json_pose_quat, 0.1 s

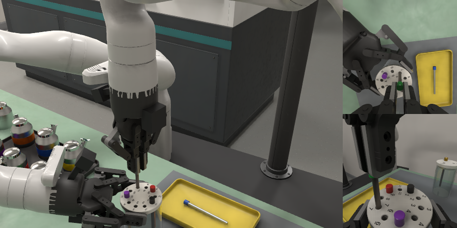R 417 -142 947, -49 85 -17, 87 50 0, 74. L 397 -153 1028, 0 -1 -100, -98 21 -1, 9. Camera 828 158 1431, -75 -42 -51, -49 87 0
{"right": {"position": [0.417, -0.142, 0.947], "rotation": [0.557, -0.381, -0.664, -0.322], "gripper": 0.074}, "left": {"position": [0.397, -0.153, 1.028], "rotation": [0.001, 0.628, -0.778, 0.004], "gripper": 0.009}}

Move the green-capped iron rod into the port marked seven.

{"right": {"position": [0.416, -0.142, 0.945], "rotation": [0.556, -0.382, -0.664, -0.322], "gripper": 0.055}, "left": {"position": [0.397, -0.152, 0.998], "rotation": [0.000, 0.628, -0.778, -0.001], "gripper": 0.000}}
